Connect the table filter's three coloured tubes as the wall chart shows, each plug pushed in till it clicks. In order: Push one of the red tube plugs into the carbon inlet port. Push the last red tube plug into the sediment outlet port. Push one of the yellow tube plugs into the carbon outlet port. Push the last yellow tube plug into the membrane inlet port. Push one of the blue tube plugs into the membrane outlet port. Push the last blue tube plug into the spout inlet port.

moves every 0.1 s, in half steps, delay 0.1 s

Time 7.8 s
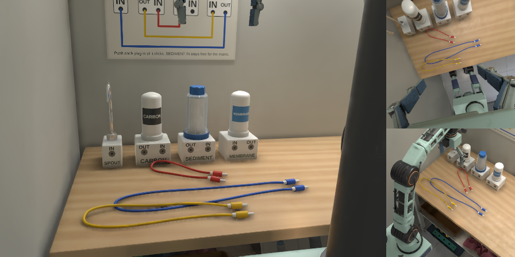C516 R513498426500600499598500518138e544440344

hold
R500502500
R501510502499502498500
R504522507498506493500
R505536514499510489500e497508522
R508550518499514485500e501510529
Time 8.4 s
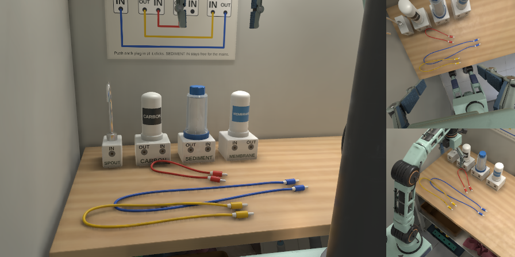C516 R514502427503600498599497515138e543441347

R513562522498516481500e501512537
R515570524499516479500e500516543
R514576526503518480500e505520547
R514580528505518481500e510524550
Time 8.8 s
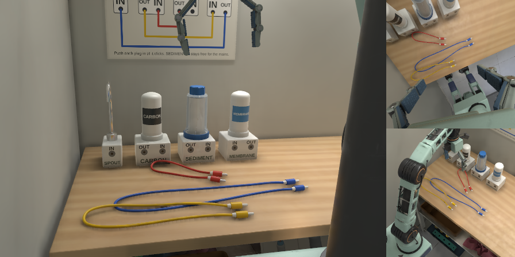C516 R516516431517598496598483503138e543445356

R511580531509516482500e516526553
R506580532512516486500e523528555
R502576533515516491500e530528553
R496568534517514496500e535530550
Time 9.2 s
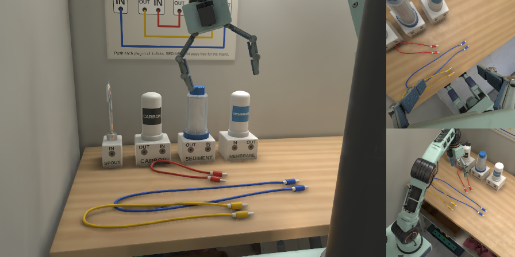C516 R518533438529596499595471489138e548451369

R489558534520514501500e542532547
R483546535521514507500e546532540
R479534534521512513500e549530535
R475524533523512516500e551528529
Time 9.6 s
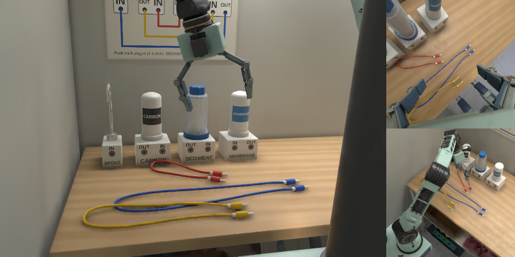C516 R516545446528596510593475474138e558459379

R476510531520512517500e546526524
R479502528518512517500e543524519
R481498526517510516500e538520513
R485494521513508514500e531516510
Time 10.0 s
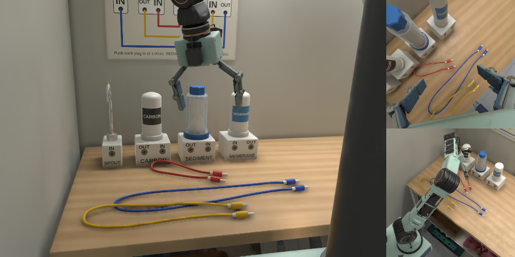C516 R511547452518596522592491463138e567464383

R488494514510506511500e523512506
R494496507e514506501
R499498504501500502500
hold
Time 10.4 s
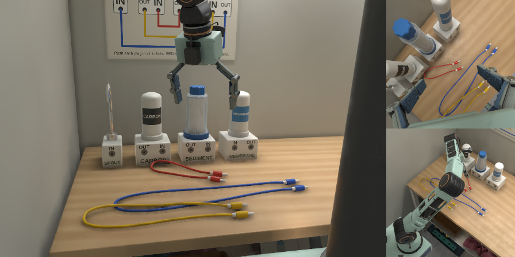C516 R509546455513595527591499459138e570466384

hold
hold
R500518498500518500460
R500536498500538500460
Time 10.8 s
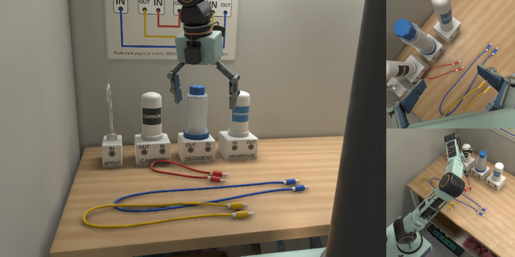C516 R509547455514595526589500455136e569466384

R498550500500556500460e463520524
R500556500502566500460e457528531
R500560498502570500460e455532530
R500560498502570500460e458534529
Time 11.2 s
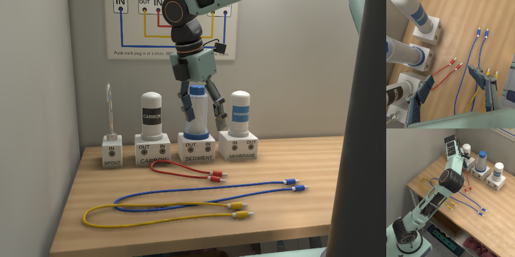C516 R509559455524595518559500419086e560471390

R502560499500570500460e462538530
R504560499500570502464e468542529
R507560498501570502500e475542527
R507556496502568500500e480540522
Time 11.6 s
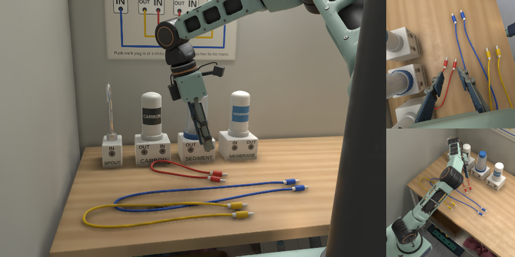C516 R510573454530595502509500400035e552480397

R507548496502558500500e487536519
R507538498500542500500
R507522498500524500500
hold
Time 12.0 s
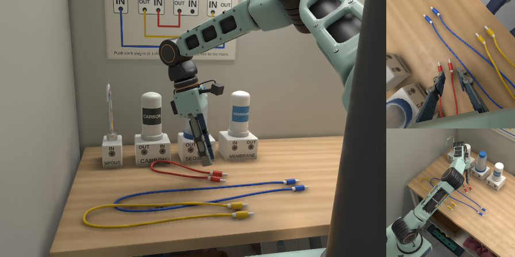C516 R511581454530595492475500403035e550487400

hold
hold
R506522499500498500491
R515544498
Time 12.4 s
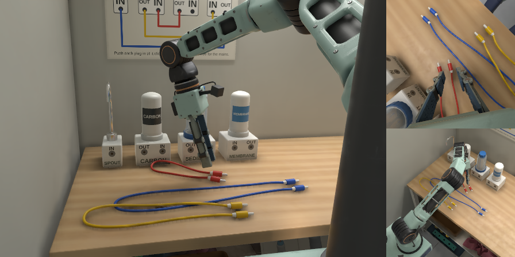C516 R512583453530595493476500403035e551487400

R517548498
R513538499
R509528498
R507522498500500500473
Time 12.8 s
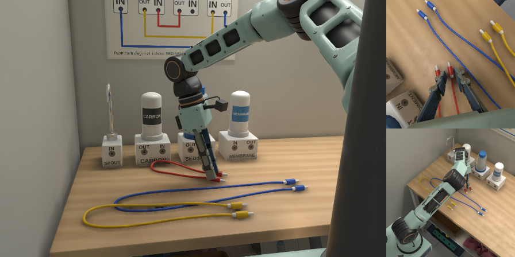C516 R515592453530595493476500403026e552490401

R504512499
hold
hold
R500496500
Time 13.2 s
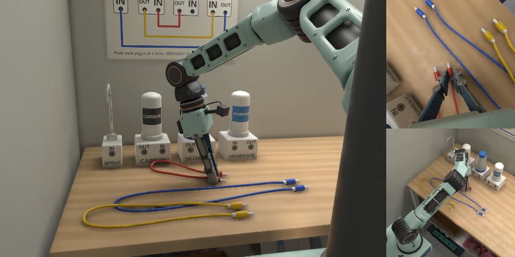C516 R515593453530595493476500403013e552490402

R498476501500492500500e507490496
R494454501500480500500e509476490
R488448499500460498500e504468484
R479454501501440496500e500466484
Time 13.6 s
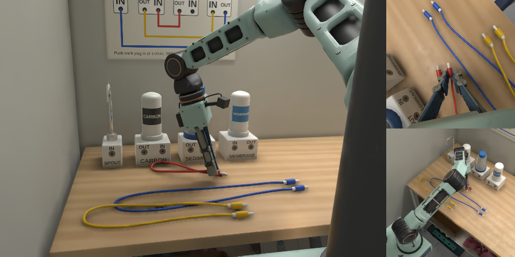C516 R514585453530595498493500400013e553485399

R471464501499432496500e498472485
R463470501499430498500e497474487
R456480502500430498500e499480487
R452488501500430498500e500484490
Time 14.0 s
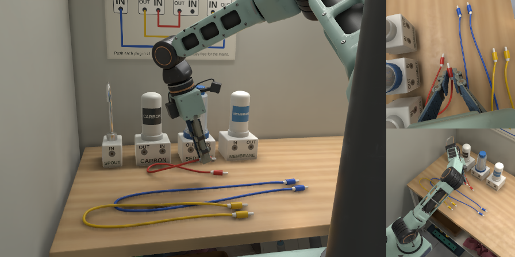C516 R506579453529595514544500410013e553480396

R451494500500430498500e504490493
R450496502502430499500e507492496
R452500503502430499500e511496499
R452502505502430499500e514500501
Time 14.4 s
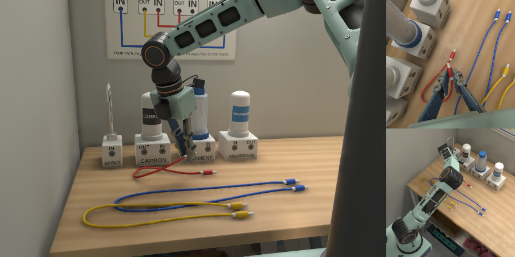C516 R495578453519594529584500445013e554478395

R452506509502428499500e517506504
R453510513502428500500e521514507
R458514521502432500500e524522512
R463516526502436500500e523528516
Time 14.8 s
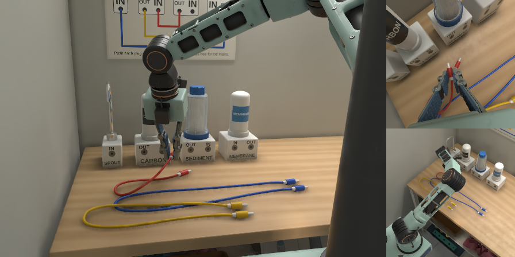C516 R485580456501593536600500496013e558481397

R473522535502454500500e512534517
R481524536502474500500e500536518
R490516524
R496504509
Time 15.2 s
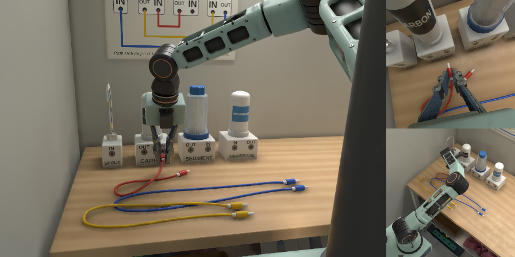C516 R480584463493593536598500520013e559488400

hold
hold
hold
hold
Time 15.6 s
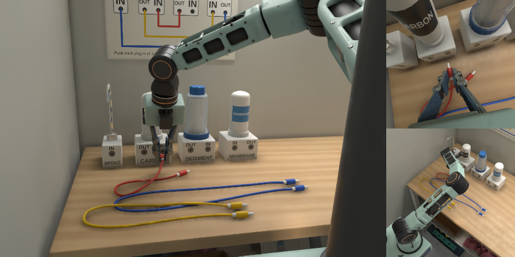C516 R480584463493593537598500519013e559487400

hold
R501500502500498500500
R502500515
R505500528
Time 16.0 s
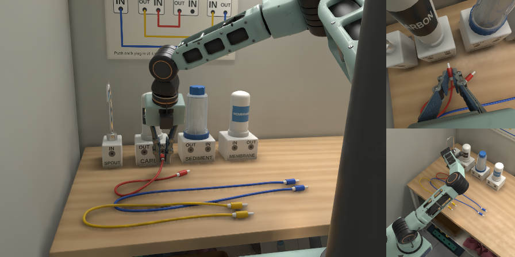C516 R481584465493593537598500520013e559488401

R503502530500498500500
R500500525
R496498524
R496498526
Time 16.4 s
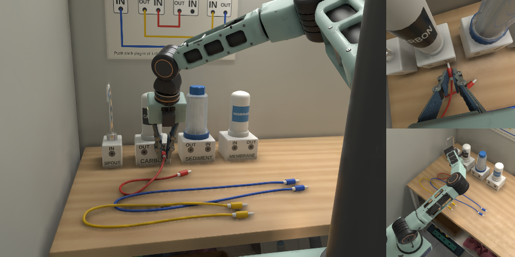C516 R481584471492593536598500521013e558491402

R496500526502500500500
R495498528504500501500
R496496524506500501500
R496496524
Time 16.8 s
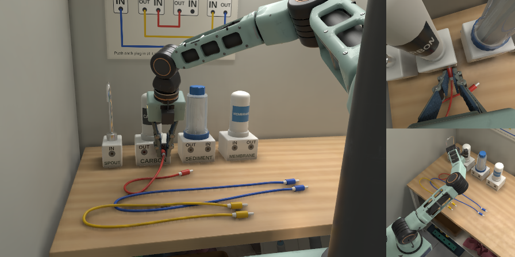C516 R480584474492593536598500521013e556493403

hold
R498496516
hold
hold
hold
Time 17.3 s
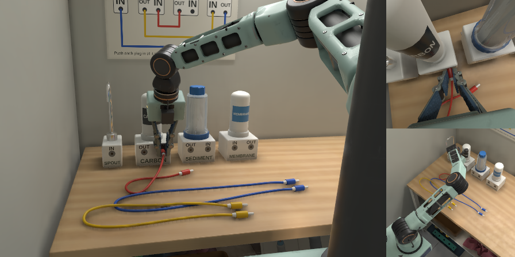C516 R480584474492593536598500521013e555493403

hold
hold
R501500504502500500500e506504501
R501500496
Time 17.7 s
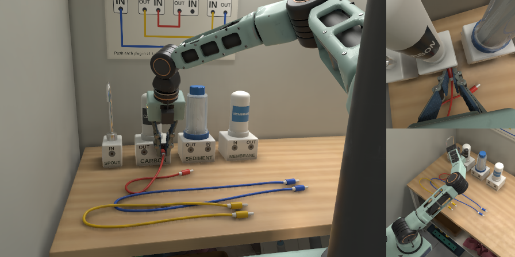C516 R480584474492593536598500521013e556493403

R501500494500500500500
hold
hold
hold
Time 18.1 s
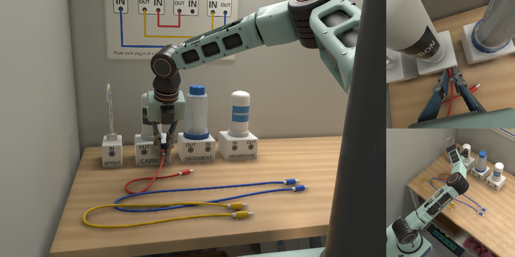C516 R480584474492593537598500521013e556493403

hold
hold
R501500496498500500521
hold
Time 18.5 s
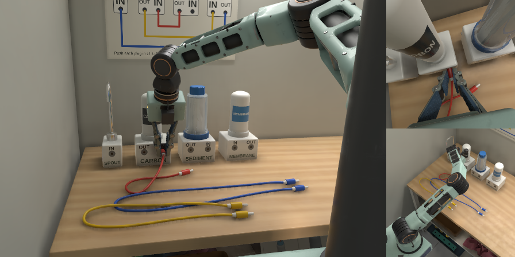C516 R480584474492593536598500521017e556493403

R500500498
hold
R502498499
R502482490500504500500
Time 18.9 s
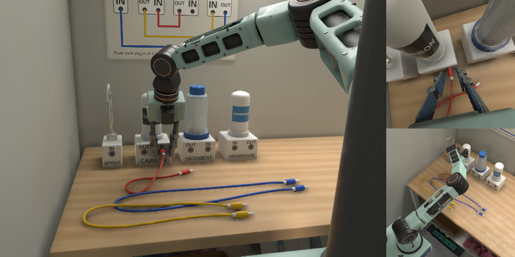C516 R480584474492593536598500521035e557493403

R505460481500508500500
R507452473500526500500
R510460469500550500500e476462482
R512474466500562500500e466470486
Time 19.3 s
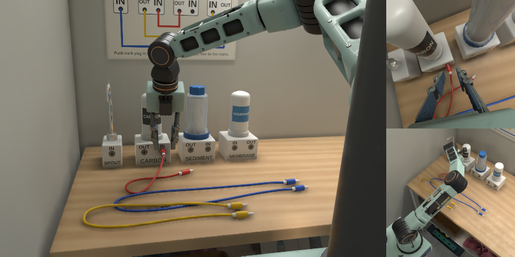C516 R482575468499593537600500501035e555485399

R518482461500566500500e465474485
R520494460500566500500e466482488
R522508460500566500500e467494494
R524522471498564500500
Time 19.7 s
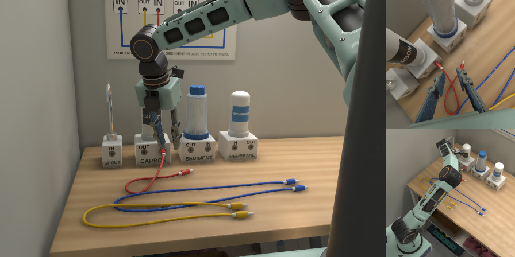C516 R486574460517593533588501452035e548481397

R523532483498562501500
R516534494500554502500
R512530501500542500500
R508518502500524498500
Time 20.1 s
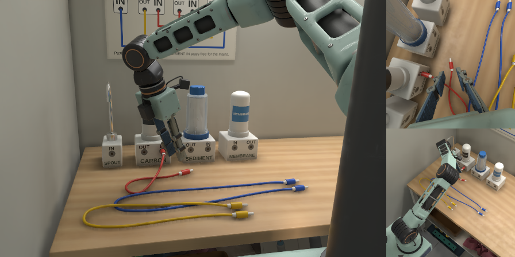C516 R490580458529593523562500422035e541485398

R502506500
hold
hold
R508522508500500502492e510516511
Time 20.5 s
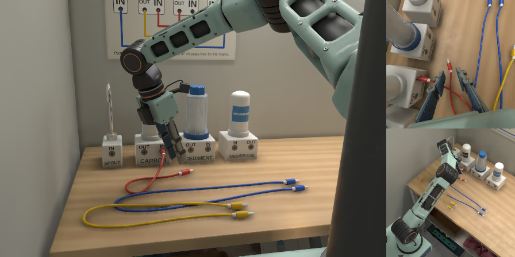C516 R490581458530593522559500419035e540486399

R515544514500498502500
R517550516
R513538514
R510528509
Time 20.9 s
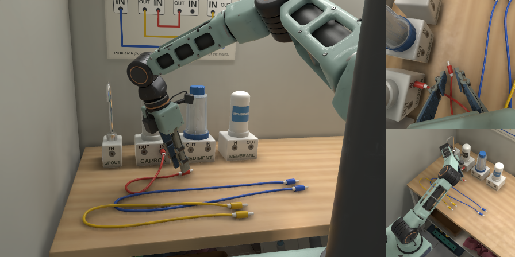C516 R493590461529593522560500420027e541491401

R509522506500500500473
R503512503
hold
hold
